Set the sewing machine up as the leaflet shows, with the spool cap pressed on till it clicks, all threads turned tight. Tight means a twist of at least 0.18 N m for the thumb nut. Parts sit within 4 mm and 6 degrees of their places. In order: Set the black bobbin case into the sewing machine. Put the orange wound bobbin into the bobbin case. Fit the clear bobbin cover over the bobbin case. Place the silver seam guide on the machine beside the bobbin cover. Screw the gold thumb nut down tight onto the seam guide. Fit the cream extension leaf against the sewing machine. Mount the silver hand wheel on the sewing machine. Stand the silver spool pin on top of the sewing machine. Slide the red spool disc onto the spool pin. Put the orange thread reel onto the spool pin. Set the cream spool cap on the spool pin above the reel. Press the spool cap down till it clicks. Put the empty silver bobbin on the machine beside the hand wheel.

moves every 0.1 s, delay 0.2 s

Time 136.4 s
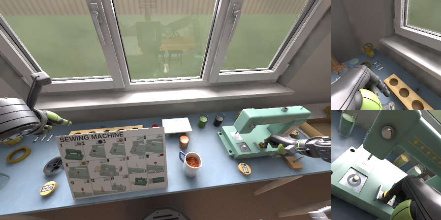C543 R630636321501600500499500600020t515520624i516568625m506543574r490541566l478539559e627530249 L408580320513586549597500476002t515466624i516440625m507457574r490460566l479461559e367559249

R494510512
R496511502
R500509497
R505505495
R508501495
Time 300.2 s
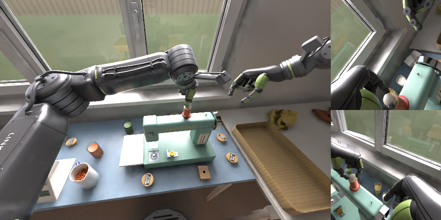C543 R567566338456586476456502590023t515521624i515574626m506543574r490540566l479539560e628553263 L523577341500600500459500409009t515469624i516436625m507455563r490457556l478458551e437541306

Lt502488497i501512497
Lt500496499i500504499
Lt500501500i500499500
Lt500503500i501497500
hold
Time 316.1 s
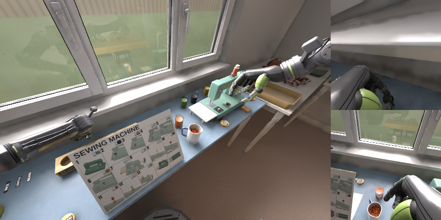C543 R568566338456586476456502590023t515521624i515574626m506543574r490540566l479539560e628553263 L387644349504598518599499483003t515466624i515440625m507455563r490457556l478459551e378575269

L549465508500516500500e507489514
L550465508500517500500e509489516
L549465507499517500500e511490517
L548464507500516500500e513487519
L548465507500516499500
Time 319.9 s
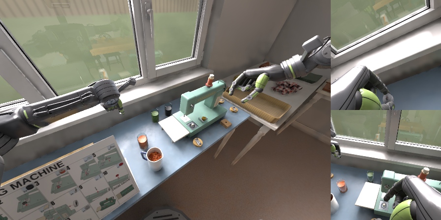C543 R568566338456586476456502590023t515521624i515574626m506543574r490540566l479539560e628553263 L443602358514598512568499427003t515466624i515440625m507455563r490457556l478459551e391559288

B533439500
B532440500
B531442499
B530445499
B528448499
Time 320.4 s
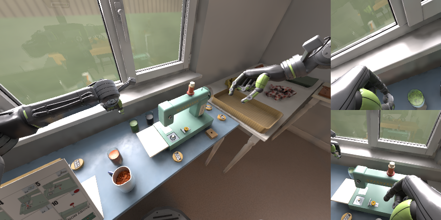C543 R567566338456586476456502590023t515521624i515574626m506543574r490540566l479539560e628553263 L443602357514598512568499427003t515466624i515440625m507455563r490457556l478459551e391559287

B526452500
B524456500
B521461500
B519466500
B516471500
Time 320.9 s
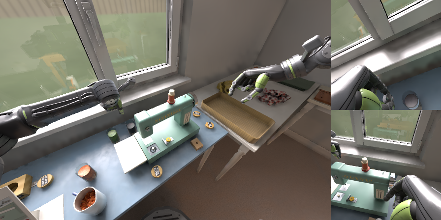C543 R567566337455586476456502590023t515521624i515574626m506543574r490540566l479539560e627553263 L443602357513598512568499427003t515466624i515440625m507455563r490457556l478459551e390559287

B513477500
B509483500
B506489500
B503494500
hold
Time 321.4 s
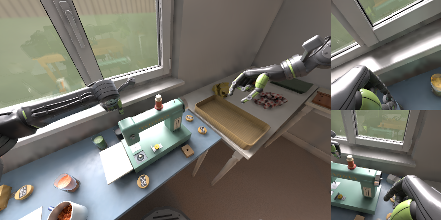C543 R567566337455586476456502590023t515521624i515574626m506543574r490540566l479539560e627553262 L442602357513598512568499427003t515466624i515440625m507455563r490457556l478459551e390559287

hold
hold
hold
hold
hold
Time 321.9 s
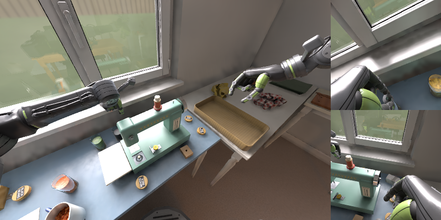C543 R567566338456587477456502590023t515521624i515574626m506543574r490540566l479539560e628553263 L443602357514598512568499427003t515466624i515440625m507455563r490457556l478459551e391559288

hold
hold
L503490499500502500500
L508479500500505500500
L513467502500507500500
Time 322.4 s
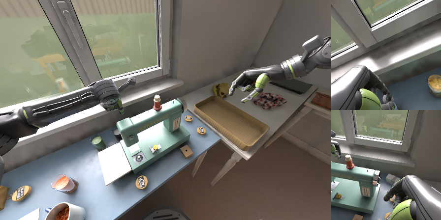C543 R568566338456586476456502590023t515521624i515574626m506543574r490540566l479539560e628553263 L443602358514598512568499427003t515466624i515440625m507455563r490457556l478459551e391559288

L517459502500509500500
L520453502500511500500
L523451503500512500500e513475508
L528456504500512500500e519476511
L534465505500512499500e522481512
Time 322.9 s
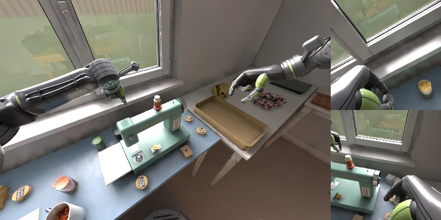C543 R568566338456586476456502590023t515521624i515574626m506543574r490540566l479539560e628553263 L451584359515598509557499418003t515466624i515440625m507455563r490457556l478459551e395552291

L540477506500512499500
L546486507501511500500t500493498i501509497l500499500
R499499499 L550496508501511500500
L550506508500512500500
L547516507500512500500
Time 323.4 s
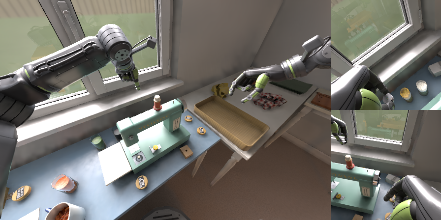C543 R568566338456586476456502590023t515521624i515574626m506543574r490540566l479539560e628553263 L472568362517598506537499407003t515466624i516440625m507455563r490457556l478459551e409542298

L542524506501512499500e526511510
L535529505501511499500
L528530504501509499500
L521525503500507499500
L514518502500505500500
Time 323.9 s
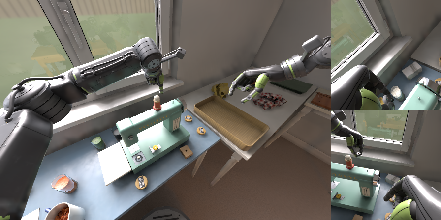C543 R567566338456586476456502590023t515521624i515574626m506543574r490540566l479539560e628553263 L497578366517598502515499401004t515466624i516440625m507455563r490457556l478458551e425547305

L507509500501503500500
hold
hold
hold
hold
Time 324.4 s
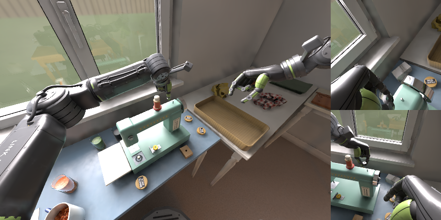C543 R567566338456586476456502590023t515521624i515574626m506543574r490540566l479539560e628553263 L504586367518598501507499400004t515466624i516440625m507455563r490457556l478458551e429552306

hold
L508500497500500502500
L516502496500500504500
L517502496500500504500
L512503497
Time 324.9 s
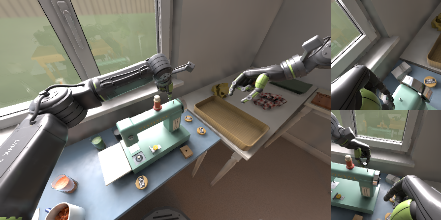C543 R567566338456586476456502590023t515521624i515574626m506543574r490540566l479539560e628553263 L507587367516599501507499400004t515466624i516440625m507455563r490457556l478458551e431551306

L505504499500500501500
L498505501
L497503501
hold
hold
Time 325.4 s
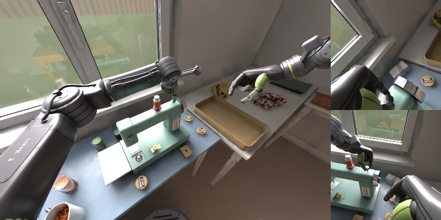C543 R567566338456586476456502590023t515521624i515574626m506543574r490540566l479539560e627553263 L510589367513599500507499400004t515466624i516440625m507455563r490457556l478458551e437552307

hold
hold
hold
L498498498t502492498i501508498
hold
hold
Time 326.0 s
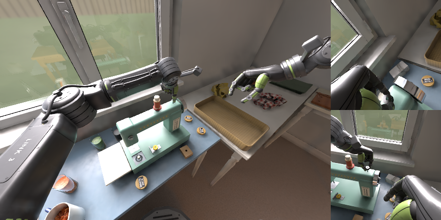C543 R567566338456586476456502590023t515521624i515574626m506543574r490540566l479539560e628553263 L510589367513599500507500400004t515466624i516440625m507455563r490457556l478458551e437552307

hold
L499500498500500499500
L499501498500500498500
L498502499
L498501500
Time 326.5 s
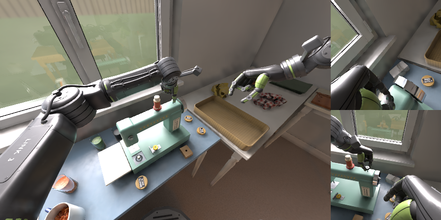C543 R567566338456586476456502590023t515521624i515574626m506543574r490540566l479539560e628553263 L510589367513599500507499400004t516466624i516440625m507455563r490457556l478458551e436552307

L498501500
hold
L498501499
hold
L499501499
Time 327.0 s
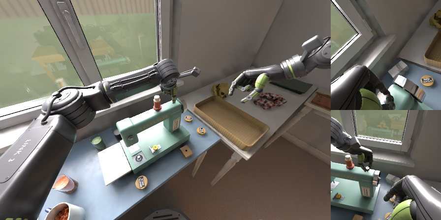C543 R567566338456586476456502590023t515521624i515574626m506543574r490540566l479539560e628553263 L510591367514599500507499400004t516466624i516440625m507455563r490457556l478458551e436553307

L499501499
hold
hold
Lt499492498
hold
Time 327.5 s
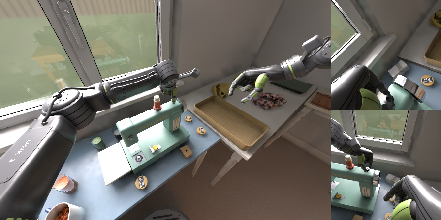C543 R567566338456586476456502590023t515521624i515574626m506543574r490540566l479539560e628553263 L510592367514599500507499400004t516466624i516440625m507455563r490457556l478458551e436554307

L499499499
L499501499
L499504498e501500500
L499504498e501500500
L499502499e501501500
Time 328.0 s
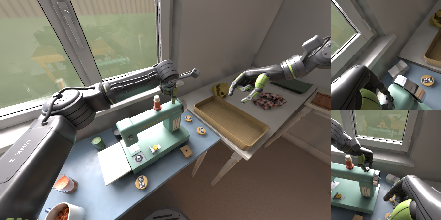C543 R567566338456586476456502590023t515521624i515574626m506543574r490540566l479539560e628553263 L510592367514599500507499400004t514466624i516440625m507455563r490457556l478458551e436554307

L499501499t502492498e501502500
Le502500500
hold
hold
Lt501494498i501506498
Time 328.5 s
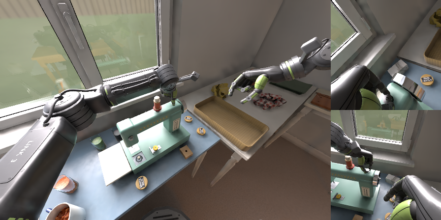C543 R567567338456586476456502590023t515521624i515574626m506543574r490540566l479539560e628553263 L510595367514599500507499400004t515466624i516440625m507455563r490457556l478458551e435555307

Lt500498499i500502499
Lt500501500i500499500
Lt500503500i500497500
Lt500505500i500495500
Lt500510500i500490500m500499503r500502504l501502502
Lt500508500m500501504r500501504l500501503
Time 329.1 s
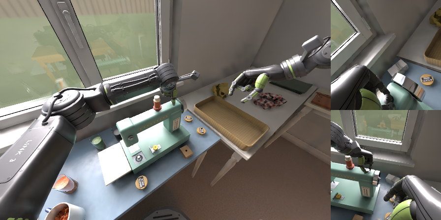C543 R567566338456586476456502590023t515521624i515574626m506543574r490540566l479539560e628553263 L510594367514599500507499400006t515468624i515438626m507455563r490457556l478458551e435554307

Lt500505500i500495500m500502508r500502507l500501504
Lt500501500m499501508l500501503
Lr500500504l501503504
Lm500499503r500500502l501502503
Lm500500502r500500502l500500504
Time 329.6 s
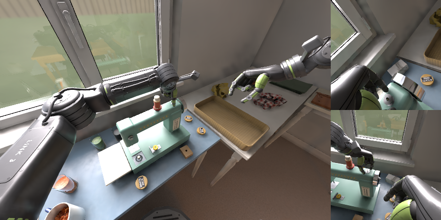C543 R567566338456586476456502590023t515521624i515574626m506543574r490540566l479539560e628553263 L510594367514599500507499400019t515477624i515429625m507457571r490460562l478459555e435554307

Ll500500502
Lr500500502l500500501
L499498499
L499494499
L498491498
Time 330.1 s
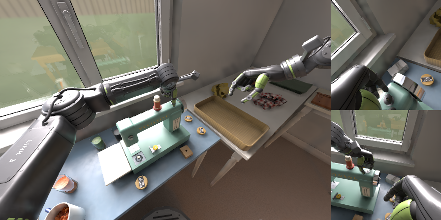C543 R567566338456586476456502590023t515521624i515574626m506543574r490540566l479539560e628553263 L510594367514599500507499400019t515477624i516429625m506457574r490460566l479461559e435554307

L494490498
L489491498
L485492498
L485493497
L490495498
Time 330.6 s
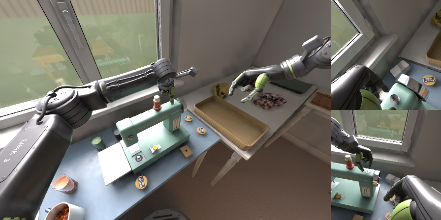C543 R567566338456586476456502590023t515521624i515574626m506543574r490540566l479539560e628553263 L507590367514599500507499400019t515477624i516429625m506457574r490459566l479461559e433552307

hold
hold
hold
hold
L501493494t500506500i499494500
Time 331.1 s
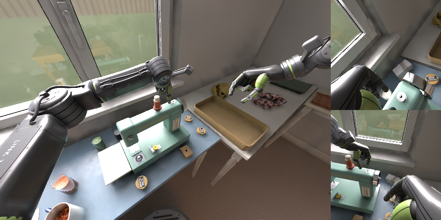C543 R567566338456586476456502590023t515521624i515574626m506543574r490540566l479539560e628553263 L504589367514599500507499400019t515477624i516429625m506457574r490459566l479461559e430552306

L504485489t500518500i499483500
L509476484t500529500i500472500
L512470481t500529498i500472498
L512468480e509481499
L511470481t500509498e508481498
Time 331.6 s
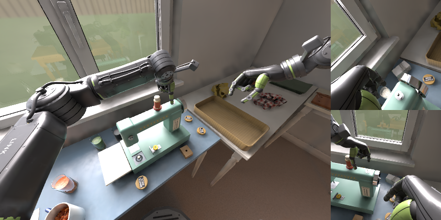C543 R567566338456586476456502590023t515521624i515574626m506543574r490540566l479539560e628553263 L507581362514599501507499400053t515499625i515406626m506457574r490459566l479461559e431549306

L508476485e507485498
L505483489
L503491494
hold
hold
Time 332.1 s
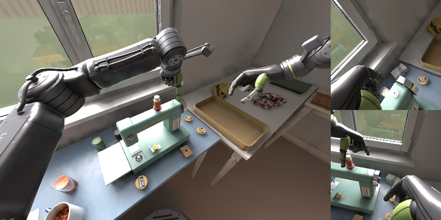C543 R567566338456586476456502590023t515521624i515574626m506543574r490540566l479539560e628553263 L512569355514599500507499400072t515512623i515395624m506457574r490459566l479461559e434540305

hold
Rt500498500i500502500
Rt500486500i500513500
Rt500474500i500525500
Rt500472499i500526499
Rt500479498i500519497
L499498498
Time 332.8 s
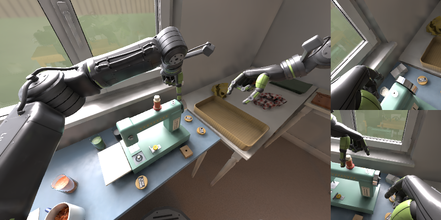C543 R567566338456586476456502590042t515508625i515587626m506544574r490540566l479539560e628553263 L512569354514599500507499400072t515513623i515395624m506457574r490459566l479461559e435540305

hold
hold
L499499499
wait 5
R498498498
hold
R498499499
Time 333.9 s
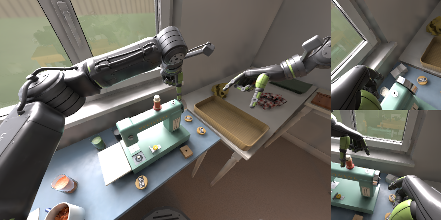C543 R567566338456586476456502590072t515488623i515606623m506544574r490540566l479539560e628553263 L512569354514599500507499400072t515513623i515395624m506457574r490459566l479461559e435540305

hold
hold
hold
hold
hold
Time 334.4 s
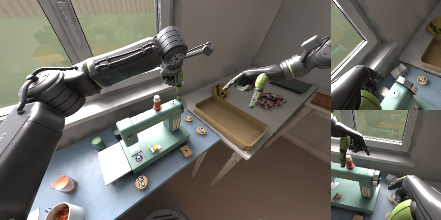C543 R567566338456586476456502590072t515488623i515606623m506544574r490540566l479539560e628553263 L512569354514599500507499400072t515513623i515395624m506457574r490459566l479461559e435540305

hold
hold
hold
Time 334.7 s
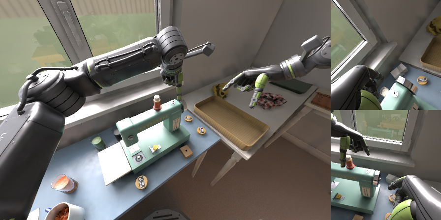C543 R567566338456586476456502590072t515488623i515606623m506544574r490540566l479539560e628553263 L512569354514599500507499400072t515513623i515395624m506457574r490459566l479461559e435540305

hold
hold
hold
hold
hold
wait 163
done
